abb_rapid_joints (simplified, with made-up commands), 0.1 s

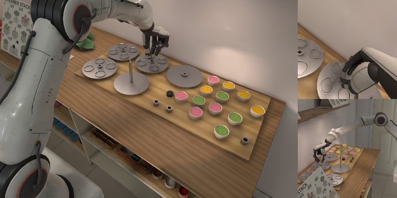R joints -11 42 73 -22 33 12, 840 147 930, 1 0 -100, 100 1 1, 24, tips 21 44 177, 33 89 178, 9 89 178, -14 57 94, -30 56 85. Torso joints 505. Base. Camera 55 -348 1514, 60 39 -70, 55 -83 1
MoveAbsJ [-10.9,42.3,72.8,-22.1,33.2,11.9], v10, fine, tool0;
g_MoveTo 23.8;
Set_thumb [21.5,43.9,176.6];
Set_index [33.4,88.9,178.3];
Set_middle [8.6,89.1,177.9];
Set_ring [-14.0,56.8,94.0];
Set_little [-29.8,55.6,84.8];
Set_torso [505.0];
Set_base [0.0,0.0,0.0];

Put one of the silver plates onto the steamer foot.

MoveAbsJ [-11.1,41.9,74.8,-23.2,31.6,14.3], v80, fine, tool0;
g_MoveTo 23.9;
Set_thumb [21.6,44.2,176.3];
Set_index [34.1,89.4,178.0];
Set_ring [-14.1,56.6,93.9];
Set_little [-29.3,55.6,84.9];
Set_base [0.0,0.1,0.0];
